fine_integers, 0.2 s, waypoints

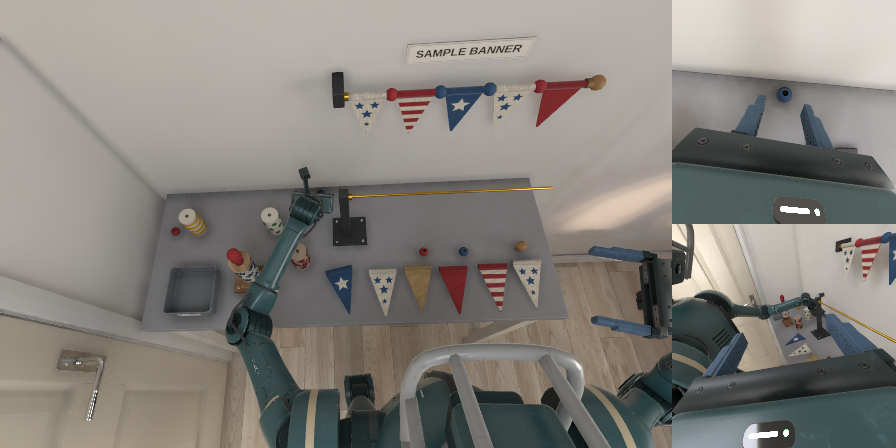R 289 -265 378, 25 96 -7, 97 -25 0, 110. L 666 240 49, 63 -8 -78, -14 -99 -1, 50. Base. Camera 136 146 990, 42 4 -91, -2 -100 -5
28921,-26544,37759,-14520,-11253,-13594,11000,66590,23965,4929,29160,-2020,10357,4986,0,0,0

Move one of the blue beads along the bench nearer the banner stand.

28905,-26541,37760,-14517,-11255,-13593,11000,66938,23862,4547,29127,-2024,10398,4986,-55,-38,1
